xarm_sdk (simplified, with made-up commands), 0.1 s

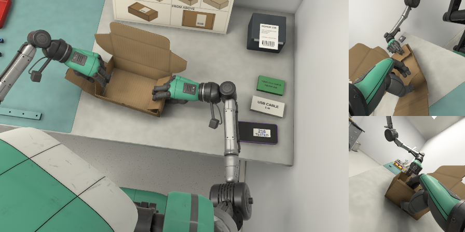R 464 -96 841, 2 61 -79, 0 79 61, 31, tips 15 25 124, 24 72 125, 6 70 125, -10 44 57, -22 42 51. L 483 119 871, 3 -18 -98, 14 97 -18, 27, tips 15 -26 125, 23 -68 125, 6 -68 125, -10 -40 66, -21 -39 60. Base. Camera 49 -169 1829, 34 2 -94, 14 -99 3
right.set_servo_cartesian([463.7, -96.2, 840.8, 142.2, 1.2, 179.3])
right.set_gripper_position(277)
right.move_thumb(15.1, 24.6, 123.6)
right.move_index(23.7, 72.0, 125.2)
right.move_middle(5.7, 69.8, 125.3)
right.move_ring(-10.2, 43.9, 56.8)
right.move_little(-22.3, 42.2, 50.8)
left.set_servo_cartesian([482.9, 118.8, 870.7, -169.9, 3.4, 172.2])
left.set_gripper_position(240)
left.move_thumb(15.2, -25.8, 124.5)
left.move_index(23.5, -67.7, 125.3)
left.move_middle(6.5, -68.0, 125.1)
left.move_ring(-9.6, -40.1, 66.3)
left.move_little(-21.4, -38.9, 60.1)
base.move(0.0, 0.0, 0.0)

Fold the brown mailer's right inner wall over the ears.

right.set_servo_cartesian([462.9, -94.8, 833.9, 142.3, 0.7, 179.4])
right.set_gripper_position(147)
right.move_thumb(15.1, 32.6, 122.6)
right.move_index(23.7, 66.0, 124.2)
right.move_middle(5.4, 64.1, 124.1)
right.move_ring(-10.2, 42.9, 56.2)
right.move_little(-22.0, 42.3, 50.9)
left.set_servo_cartesian([483.4, 116.6, 852.4, -169.9, 3.3, 172.4])
left.set_gripper_position(242)
left.move_thumb(15.3, -25.4, 124.6)
left.move_index(23.5, -67.9, 125.4)
left.move_middle(6.4, -67.9, 125.6)
left.move_ring(-9.7, -40.1, 66.6)
left.move_little(-21.2, -38.9, 60.4)
base.move(0.1, 0.0, 0.0)
